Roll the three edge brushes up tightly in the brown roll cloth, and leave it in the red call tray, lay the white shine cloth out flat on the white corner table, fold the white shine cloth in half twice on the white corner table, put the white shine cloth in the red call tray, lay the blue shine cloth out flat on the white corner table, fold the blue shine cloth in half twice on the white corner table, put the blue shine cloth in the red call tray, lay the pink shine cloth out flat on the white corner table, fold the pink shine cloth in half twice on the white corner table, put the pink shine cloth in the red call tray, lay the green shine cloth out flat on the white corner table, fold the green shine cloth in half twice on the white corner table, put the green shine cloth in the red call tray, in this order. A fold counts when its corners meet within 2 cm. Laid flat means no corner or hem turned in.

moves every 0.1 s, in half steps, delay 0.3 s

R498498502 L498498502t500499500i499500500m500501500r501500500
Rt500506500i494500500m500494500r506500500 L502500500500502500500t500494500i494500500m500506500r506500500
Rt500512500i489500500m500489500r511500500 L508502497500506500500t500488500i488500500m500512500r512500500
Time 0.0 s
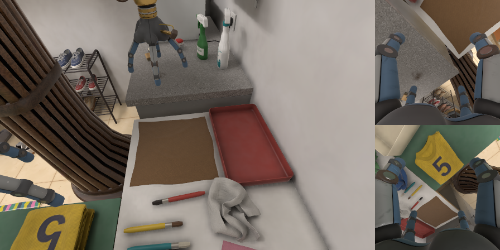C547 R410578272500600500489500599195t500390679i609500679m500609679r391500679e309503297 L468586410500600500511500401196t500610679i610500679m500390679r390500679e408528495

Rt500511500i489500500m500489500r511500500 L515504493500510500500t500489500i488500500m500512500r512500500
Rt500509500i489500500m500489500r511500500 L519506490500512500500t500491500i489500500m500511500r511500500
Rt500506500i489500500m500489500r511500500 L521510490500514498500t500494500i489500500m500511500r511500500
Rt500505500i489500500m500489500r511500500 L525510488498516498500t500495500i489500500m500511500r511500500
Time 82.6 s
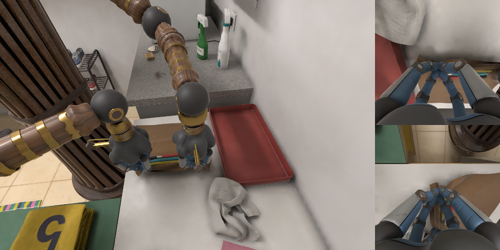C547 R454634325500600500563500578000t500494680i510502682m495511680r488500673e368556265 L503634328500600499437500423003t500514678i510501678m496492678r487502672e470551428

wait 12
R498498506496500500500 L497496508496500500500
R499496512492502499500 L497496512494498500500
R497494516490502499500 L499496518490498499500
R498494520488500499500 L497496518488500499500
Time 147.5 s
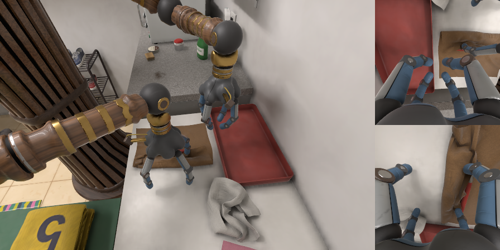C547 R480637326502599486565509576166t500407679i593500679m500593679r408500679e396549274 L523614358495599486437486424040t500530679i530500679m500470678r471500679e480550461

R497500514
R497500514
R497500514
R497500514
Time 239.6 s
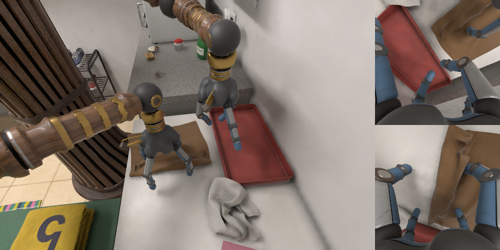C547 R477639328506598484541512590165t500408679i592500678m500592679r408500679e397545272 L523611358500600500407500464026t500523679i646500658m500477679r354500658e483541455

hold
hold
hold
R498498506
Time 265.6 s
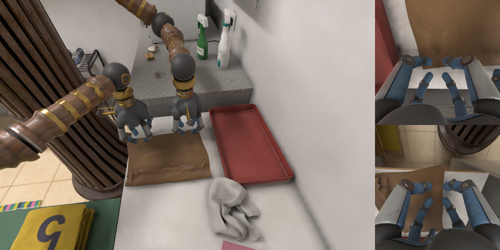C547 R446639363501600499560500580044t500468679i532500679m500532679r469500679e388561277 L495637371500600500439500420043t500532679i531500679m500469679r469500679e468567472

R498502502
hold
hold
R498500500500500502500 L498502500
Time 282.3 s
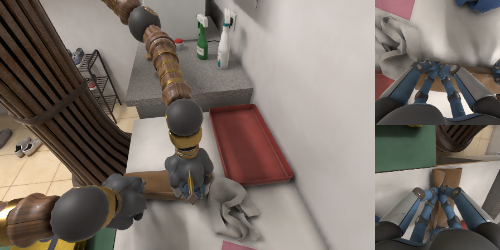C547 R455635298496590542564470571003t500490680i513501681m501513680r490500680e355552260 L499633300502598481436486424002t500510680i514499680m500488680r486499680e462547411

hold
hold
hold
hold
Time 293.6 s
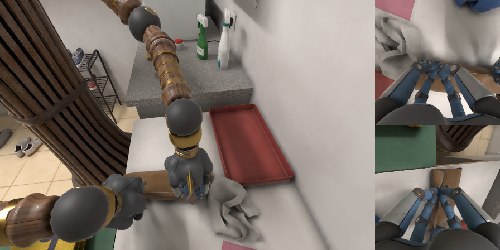C547 R455635298496591542564470571003t500490680i513501681m501513680r490500680e355552260 L499633300502598481436486424002t500510680i514499680m500488680r486499680e462547411

R500506496488498499500 L498508502
R500506496486498499500 L498510500
R500506496486500499500 L500510502
R500508496486500499500 L498510502498498498500
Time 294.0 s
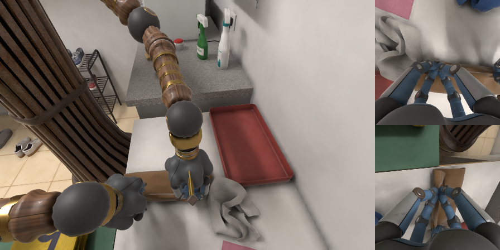C547 R455636296497593536564474573003t500490680i513501681m501513680r490500680e355551260 L499635300502598481436486424002t500510680i514499680m500488680r486499680e461547410

R500508496488500499500 L498510502
R500506498490500499500 L498508502
R500502498490500499500 L498504502
R498502500492500499500 L498504504
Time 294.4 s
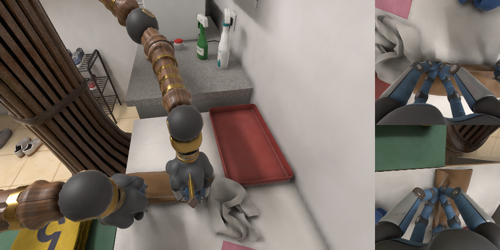C547 R455639295497596526563481575003t500490680i513501681m501513680r490500680e356550259 L499638300502598480437486424002t500510680i514499680m500488680r486499680e460548410

hold
hold
hold
R500498502
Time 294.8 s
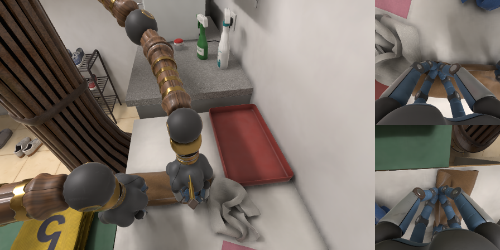C547 R455640294498598521563485576003t500490680i513501681m501512680r490500680e356550259 L500640299503598480437486424002t500510680i514499680m500488680r486499680e459549409

hold
hold
L496496504
hold
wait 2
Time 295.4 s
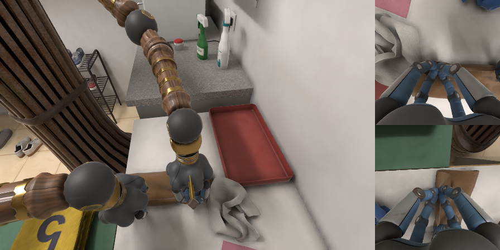C547 R456640294498598521563485576002t500490680i513501681m501512680r490499680e356550259 L500640299503598480437486424002t500510680i514499680m500488680r486499680e460549409

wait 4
Rt500518488i472499480m499473481r525501481 Lt500481487i471501481m500527480r528501481
Rt500497496i495499491m499496492r500501494 Lt500502495i494501492m500504492r505501492
Rt500474500i522499498m499523498r475501500 Lt500526499i523501499m500474500r479501499
Rt500467501i527500499m499531500r469501502 Lt500531500i532500500m500472500r471501499
Rt500471501i533501502m499534502r465501502 Lt500527501i532500502m500467502r468500502
Ri519500501m499519501r481500500 Lt500515500i517500501m500482500r482500501
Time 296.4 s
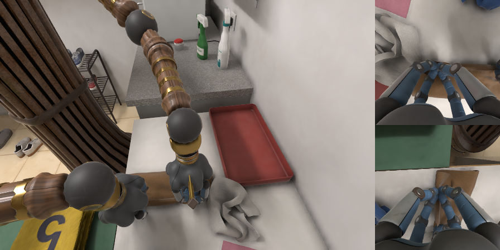C547 R456640294498598521563485576006t500488678i514500678m501513678r488499677e356550259 L500640300503598480437486424005t500512678i514500678m500487678r485500678e460549409

Ri508500500m500507500r492500499 Li505500500m500492500r493500501
Rt500499500i501500500r499500500 Lt500503500
hold
L498498502r501500500
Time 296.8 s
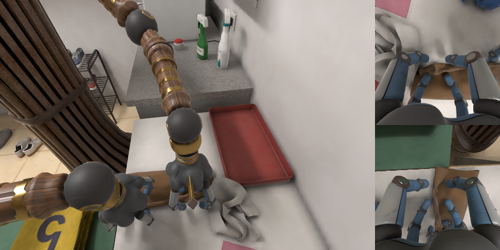C547 R456640294498598521563485576070t500455679i545500679m500545678r455500679e356550259 L500640300503598480437486424068t500543679i545500679m500456679r455500679e460549409

R496496502
hold
hold
hold
R500496504 L498494504
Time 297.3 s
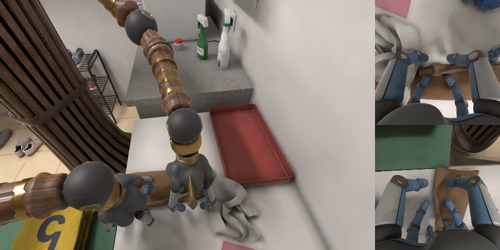C547 R455640294498598521563485576071t500455679i545500678m500545678r455500679e356550259 L500640299503598480437486424071t500545679i545500679m500455679r455500679e459549409

R500494504 L498492504
R498490504 L498490504
R498488504 L496488504
R498486504 L498486504
R498486504 L498486506
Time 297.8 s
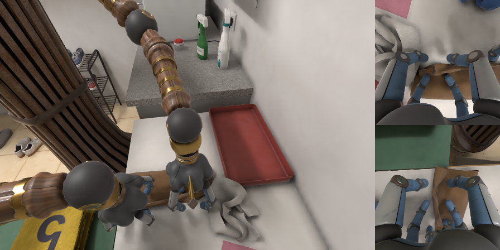C547 R455639294498598521563485576071t500455679i545500678m500545678r455500679e356549259 L500639299503598480437486424071t500545679i545500679m500455679r455500679e460549410

R498486504 L498484506
R498486506496500500500 L497486508498500500500
R499484510492500499500 L497486510496500500500
R497484516486500499500e515484493 L497484514492500501500
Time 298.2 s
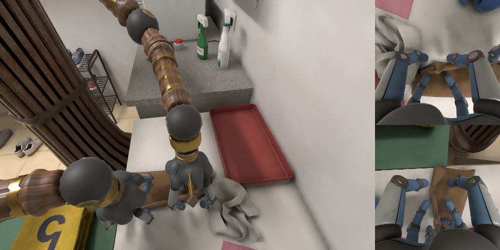C547 R455636294498598521563485576071t500455679i545500678m500545678r455500679e356548258 L500637300503598480437486424071t500545679i545500679m500455679r455500679e461548411

R497482516482500499500e521480492 L499482514490502499500
R499482518480500498500e524482496 L499482516490502499500
R500482520478500498500 L497484516490500501500
R498482520476500498500 L497484516488500501500
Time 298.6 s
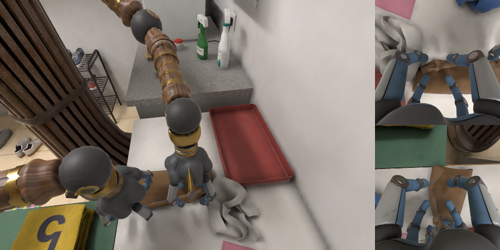C547 R455633296499599513563491577071t500455679i545500678m500545678r455500679e358545257 L499634302503597476437483424071t500545679i545500679m500455679r455500679e464552419

R498484520476500498500 L499484516488500499500e511516539
R498484520476500498500 L499484518488500499500e511514539
R500486520476500498500 L497486516488500499500
R499488516478500498500 L499486514490500501500
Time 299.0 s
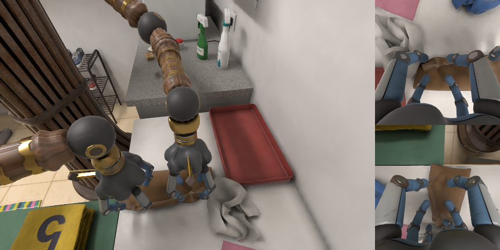C547 R455630299501600496563503577071t500455679i545500678m500545678r455500679e363542256 L499630304503595468436477426071t500545679i545500679m500455679r455500679e467556428

R499490514484500499500 L497490512492500501500
R499492512488500499500 L497492508492500501500
R499494508492500499500 L498494506
R496496504496500500500
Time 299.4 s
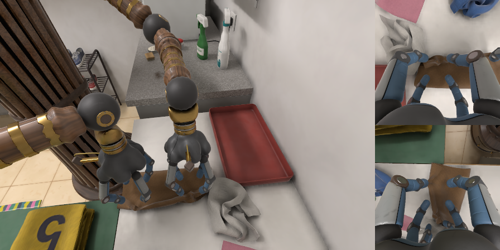C547 R455627302503598479563515576071t500455679i545500678m500545678r455500679e370540257 L499627307504592460436472428071t500545679i545500679m500455679r455500679e467560436

hold
hold
hold
R500500502 L498500502
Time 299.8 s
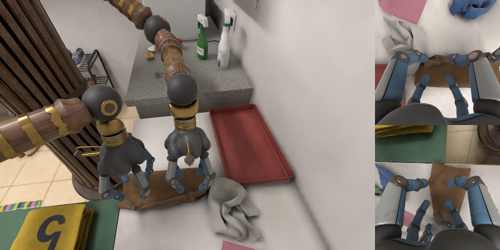C547 R455626303503597474564518575071t500455679i545500678m500545678r455500679e372540258 L499627307504591458436470429071t500545679i545500679m500455679r455500679e467561438

R498504500 L498502500
R496508496 L498504498500500498500
R496510494 L496506496
R498510494 L494508496
R498510494 L496508496
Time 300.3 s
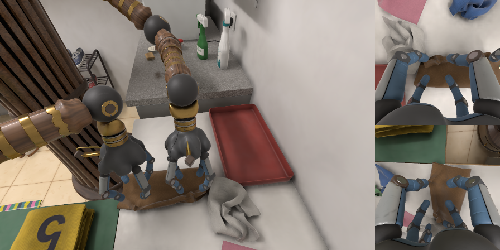C547 R455627302503597474563518575071t500455679i545500678m500545678r455500679e372540258 L499627307504591458436470429071t500545679i545500679m500455679r455500679e467561437

R496510494 L498508496
R496510496 L498508494
R498512496 L498508494
R498512496 L498508496
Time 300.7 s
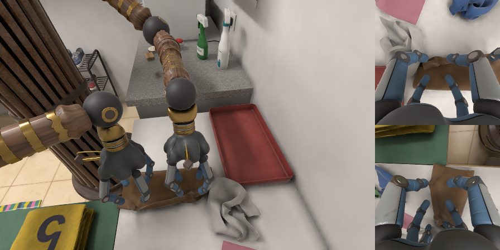C547 R455630301503597474563518575071t500455679i545500678m500545678r455500679e371541258 L499629305504591458436470429071t500545679i545500679m500455679r455500679e466561435

R498510496 L498510498
R500510496 L498510500
R500510498 L498508500
R500510498 L500510498
